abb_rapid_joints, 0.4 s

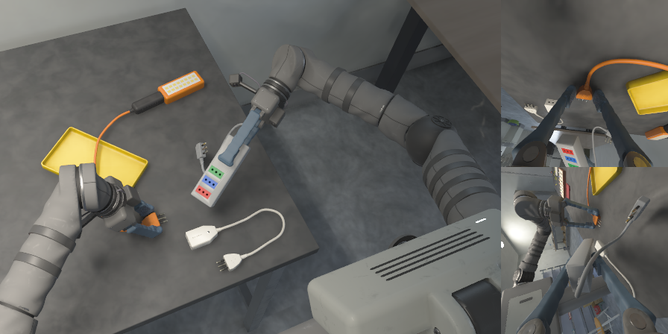R joints 65 27 -73 59 -78 107 -47, 533 -45 133, -48 79 -39, 28 -28 -92, 29. L joints 43 42 -52 98 -129 93 104, 512 142 19, 0 -47 -88, 100 0 0, 39. Camera -5 270 1110, 44 -30 -85, -41 -90 11
T_ROB_R: MoveAbsJ [65.2,26.9,-72.9,58.8,-78.5,107.3,-46.6], vmax, fine, tool0;
T_ROB_R: g_MoveTo 29.4;
T_ROB_L: MoveAbsJ [43.0,41.8,-52.0,98.3,-129.5,92.7,104.2], vmax, fine, tool0;
T_ROB_L: g_MoveTo 38.6;

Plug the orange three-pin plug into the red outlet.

T_ROB_R: MoveAbsJ [65.2,26.8,-72.9,58.8,-78.4,107.3,-46.7], vmax, fine, tool0;
T_ROB_R: g_MoveTo 0.3;
T_ROB_L: MoveAbsJ [42.9,41.7,-52.0,98.2,-129.5,92.5,104.2], vmax, fine, tool0;
T_ROB_L: g_MoveTo 0.3;
